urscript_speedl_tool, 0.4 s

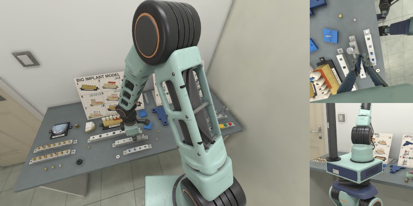R -118 667 327, 0 100 0, 26 0 -97, 7. Base. Camera 742, 0 74 67, 100 0 0

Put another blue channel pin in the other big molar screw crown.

speedl(in_tool([-0.065, -0.203, -0.058, 0.00, 0.00, 0.00]), a=5)
rq_move(254)
set_base([0.000, 0.000, 0.000])
